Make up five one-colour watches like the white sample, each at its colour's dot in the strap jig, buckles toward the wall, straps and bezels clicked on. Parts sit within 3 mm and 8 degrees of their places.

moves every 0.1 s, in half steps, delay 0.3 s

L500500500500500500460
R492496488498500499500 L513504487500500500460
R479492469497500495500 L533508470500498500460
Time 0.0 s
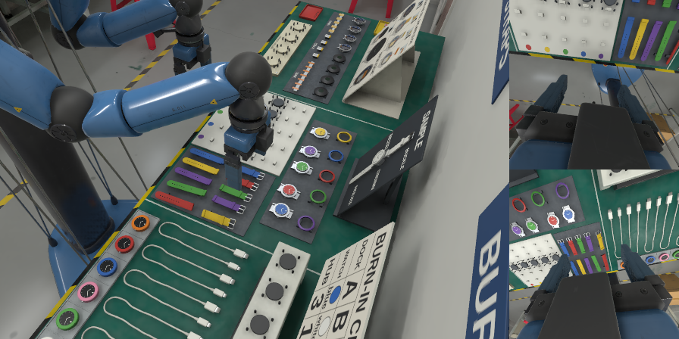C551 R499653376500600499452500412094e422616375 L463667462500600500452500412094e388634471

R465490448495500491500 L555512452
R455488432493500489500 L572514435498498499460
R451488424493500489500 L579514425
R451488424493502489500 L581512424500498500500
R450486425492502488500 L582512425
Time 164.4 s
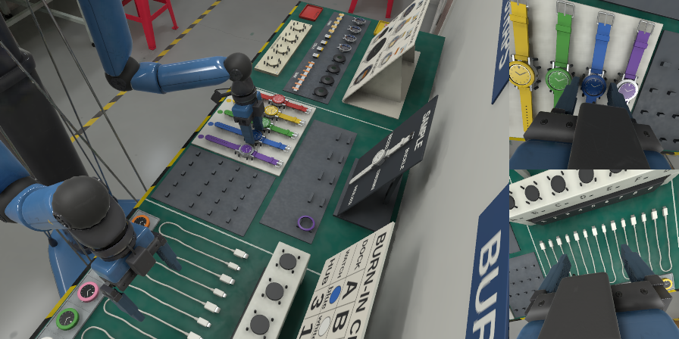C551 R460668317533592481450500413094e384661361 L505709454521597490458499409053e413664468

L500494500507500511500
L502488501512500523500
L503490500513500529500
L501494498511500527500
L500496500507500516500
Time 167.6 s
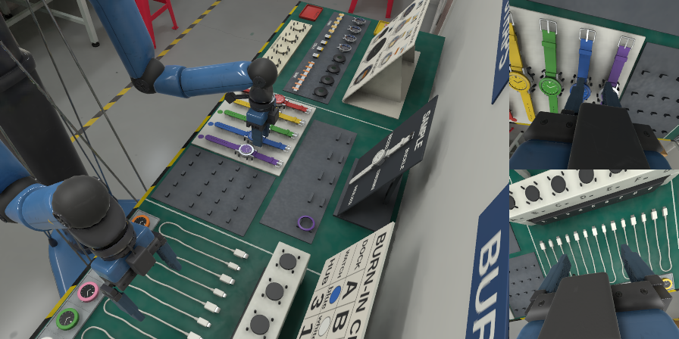C551 R460668317534592481450500413094e384661361 L511704440504600499458501409036e435662462

L542498405494500492500
L541498406495500491500
L539498405496500492500
L540498404496500492500
L543500403495500491500
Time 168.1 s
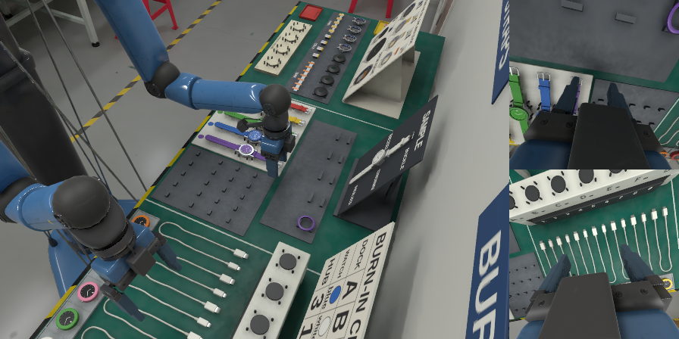C551 R460668317533592481450500413094e384661361 L522704414511599495458500409053e446657451

L542502405495500491500
L540504411495500491500
L531508430
L520512454498500496500
L509508479
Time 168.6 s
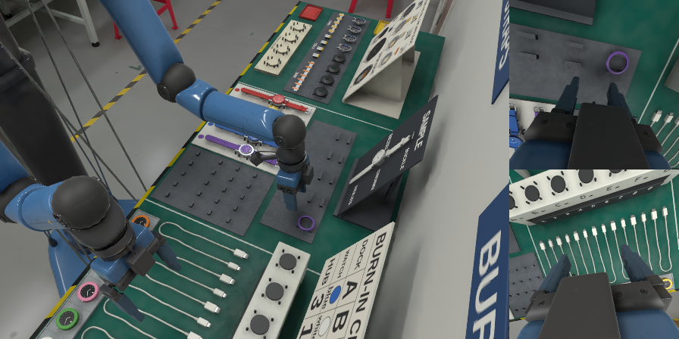C551 R460668317533592481450500413094e384661361 L534705388519598492458500409053e458647437

L504502495
L502498501498500499500
hold
hold
L497512500
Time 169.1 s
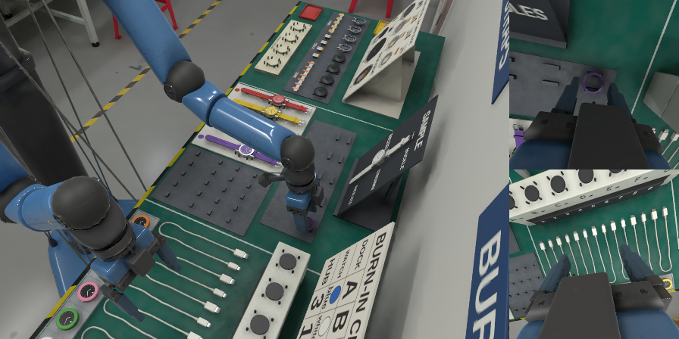C551 R460668317533592481450500413094e384661361 L538707379521597491458500409053e461643433

L496522502
L499524502
L503518500
hold
L500502500
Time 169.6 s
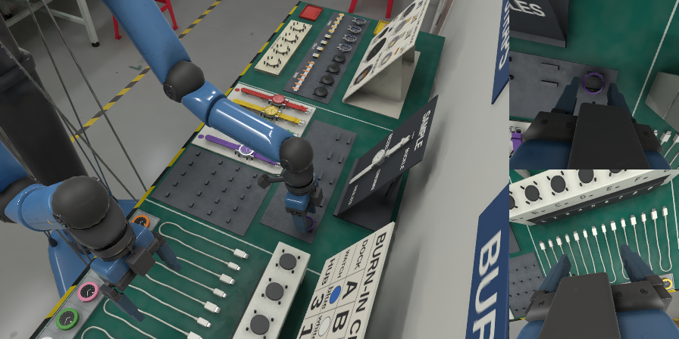C551 R460668317533592481450500413094e384661361 L537710379521597490458500409053e461643433

hold
L499500502500500500460
L500500500500500500460
L500500500500500500460
hold
L500498500500500500460
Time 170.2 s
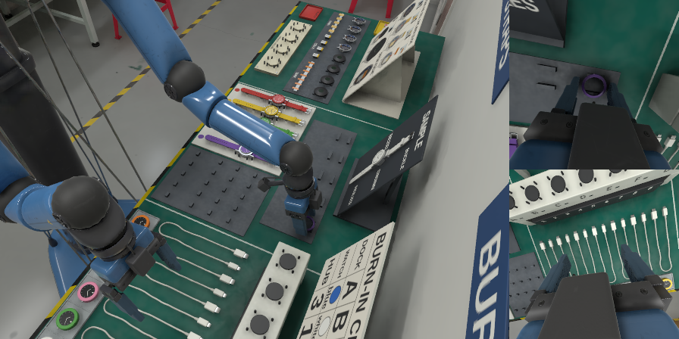C551 R460668317533592481450500413094e384661361 L538712379521597490458500409053e462642432

L500498500500500500490
L500498500500500500490
L499500502500500500490
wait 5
L500482500
L497464503
L484462526
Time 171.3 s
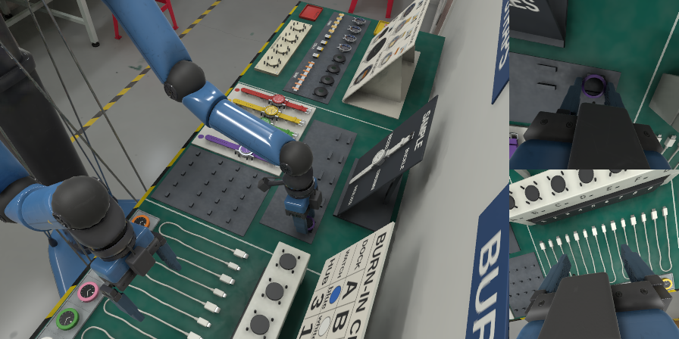C551 R460668317533592481450500413094e384661361 L538712379521597490458500409043e462643433

L466468555
L451478576
L445488586
L442496592
L442500592
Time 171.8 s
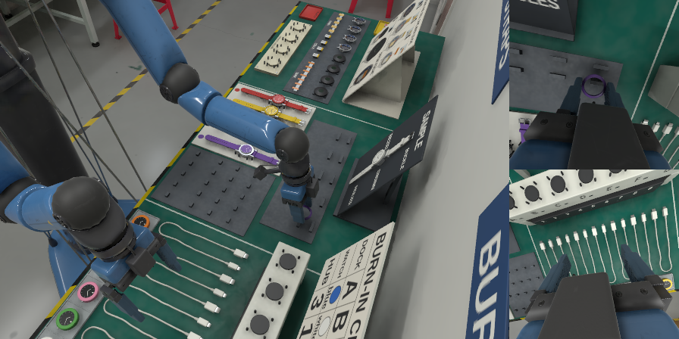C551 R460668316533592481451500413094e384661361 L533703387522597490458500409043e453651441

L441502591
L441500591
L442500592
L442502592
L441506591
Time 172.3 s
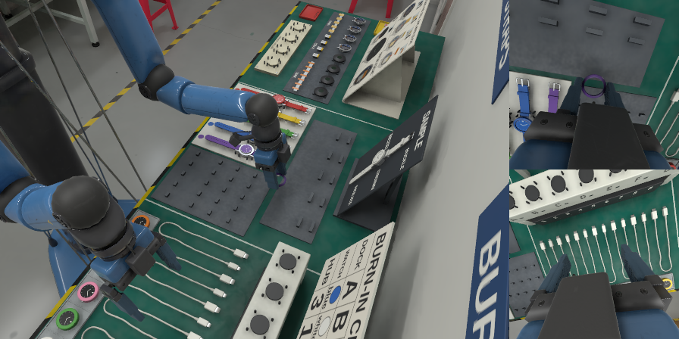C551 R460668317533592481451500413094e384661361 L516702412522597490458500409043e433662458

L443510588
L457518568
L472524544
L486518520
hold
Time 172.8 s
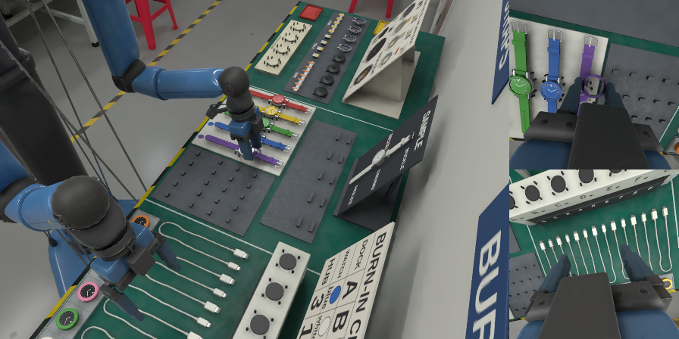C551 R460668317534592481451500413094e384661361 L501704436521597490458500409043e413664468

L500500500
hold
L499500502
L500502500
L500504500
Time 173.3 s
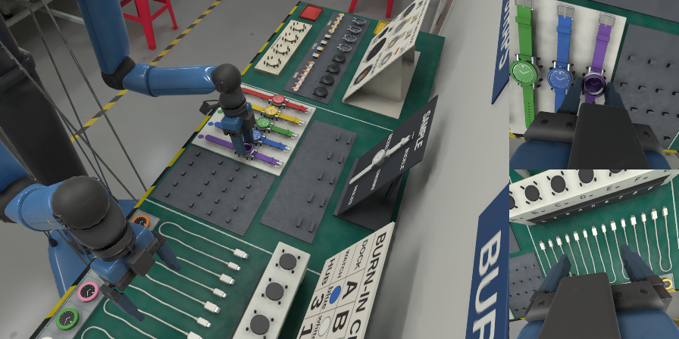C551 R460668317533592481450500413094e384661361 L498707440521597490458500409043e410664469

L500506500
L500508500
L500512500
L500514500
L500506500
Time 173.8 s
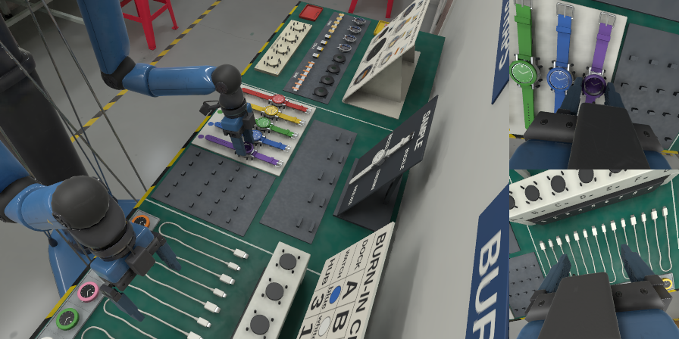C551 R460668317533592481450500413094e384661361 L498708440521597490458500409043e410664469

L499500502500500500510
L499498502500500500506
L500500500
hold
hold
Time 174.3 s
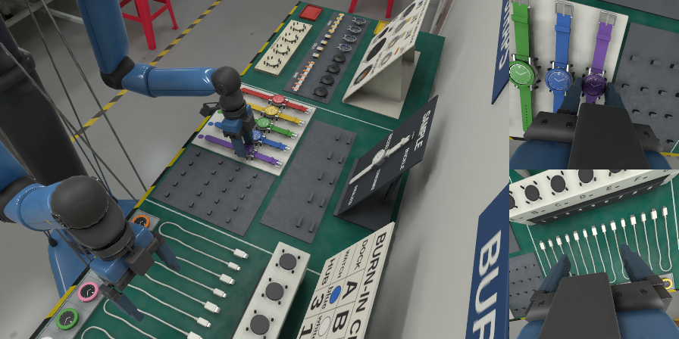C551 R460668317533592481450500413094e384661361 L498709440522597490458500409043e410664469

hold
L500498500500500503500
L500492500505500512500
L501486498512500523500
L503488500513500529500
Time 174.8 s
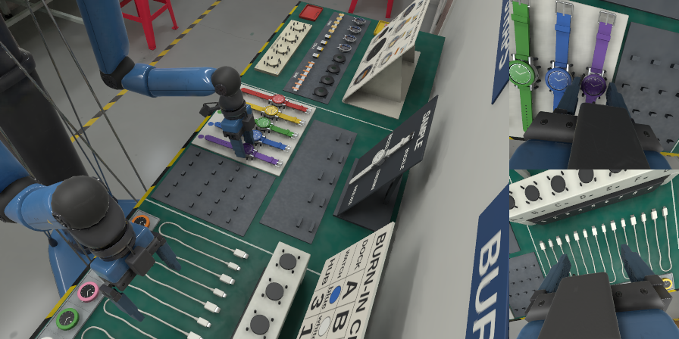C551 R460668317533592481450500413094e384661361 L498709440522597490458500409049e410664469

L503494500511500527500
L500496500507500516500
hold
hold
L499500502500500500486
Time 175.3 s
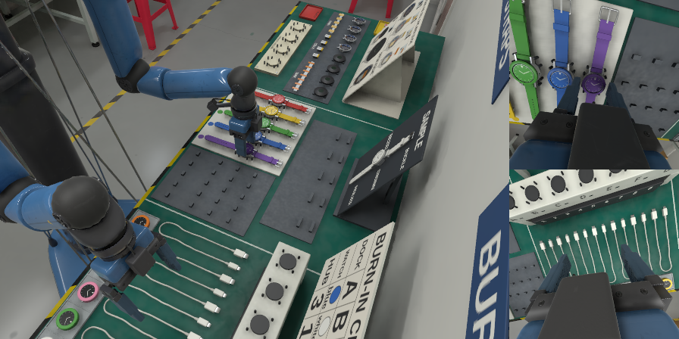C551 R460668317533592481450500413094e384661361 L499707440501600499458500409049e424664465

hold
hold
hold
hold
hold
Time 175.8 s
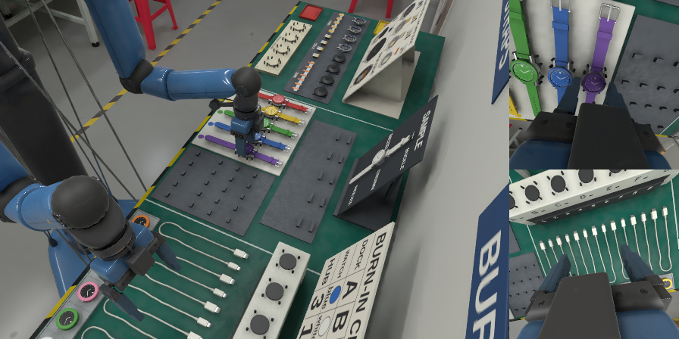C551 R460668317533592481450500413094e384661361 L498707440500600500458500409049e424664465

L500500500
L500506500
L500514500
L500522500
L500528500
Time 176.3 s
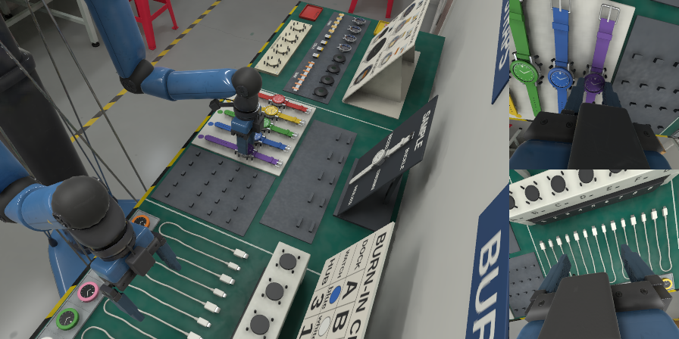C551 R460668317533592481450500413094e384661361 L498707440500600500458500409035e424664465

L500528500
hold
hold
L500502500500500503540
L503476503500500500540
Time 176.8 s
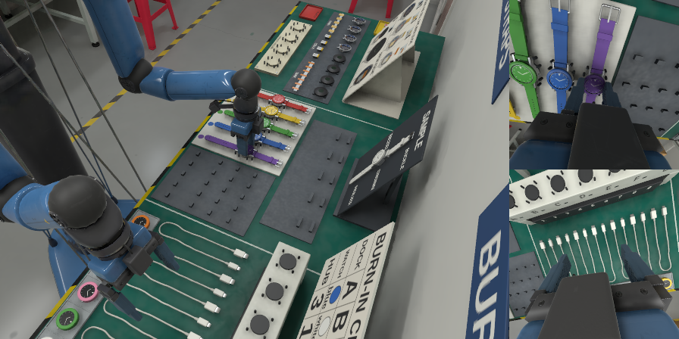C551 R459668317534592481451500413094e384661361 L498708440501600500458500409035e424664465

L512454517496500492540
L516446537491500482540
L521436556488500474540
L526428566486500470536
L526440557488500474500
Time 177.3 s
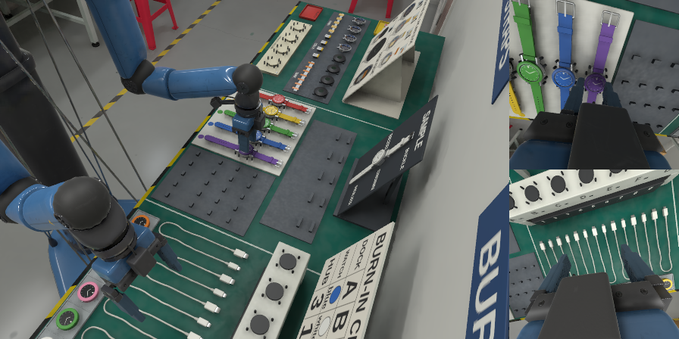C551 R461668316533592481450500413094e385661360 L500702442504600498458500409051e423664466

L520458542492500481500
L512478523496500489500
hold
hold
L498500499
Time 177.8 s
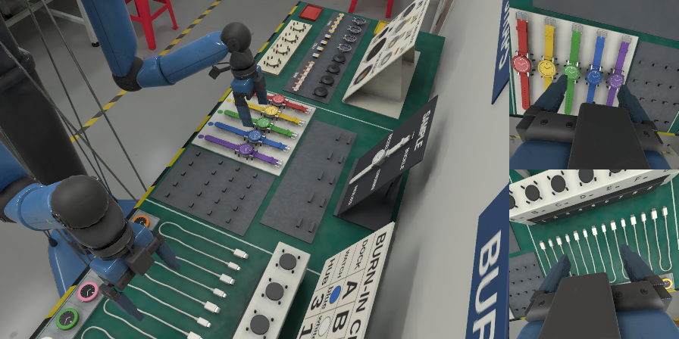C551 R460668317533592481451500413094e384661361 L506687457526596488458500409094e418664468

hold
hold
hold
hold
hold
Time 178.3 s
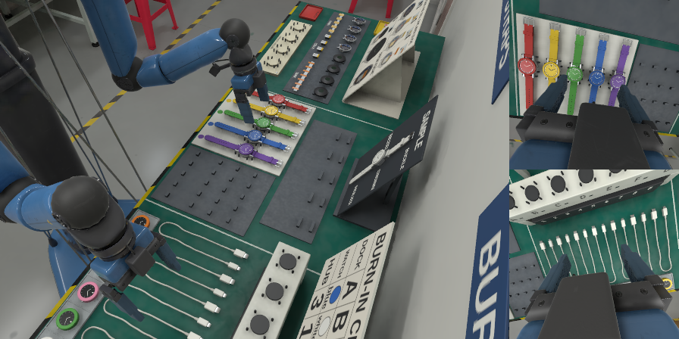C551 R460668317533592481450500413094e384661361 L506686457527596487458500409094e418664468

hold
hold
hold
hold
hold
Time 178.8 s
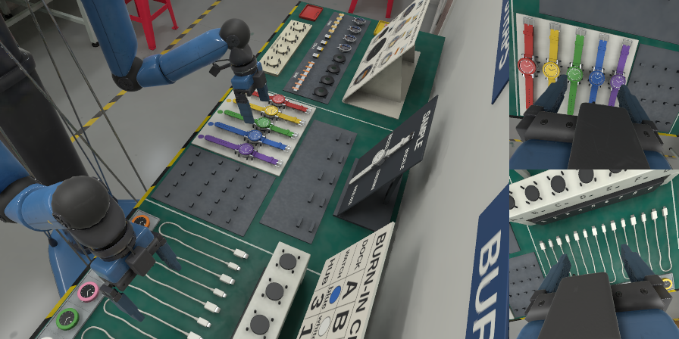C551 R460668317533592481450500413094e384661361 L506686457527596488458500409094e418664468

hold
hold
hold
hold
hold
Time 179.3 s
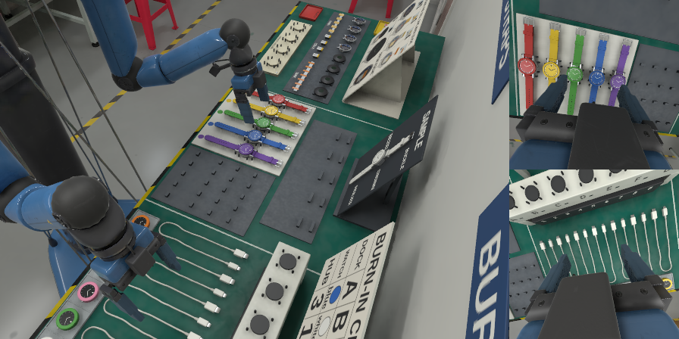C551 R460668317533592481450500413094e384661361 L506686457527596488458500409094e418664468

done
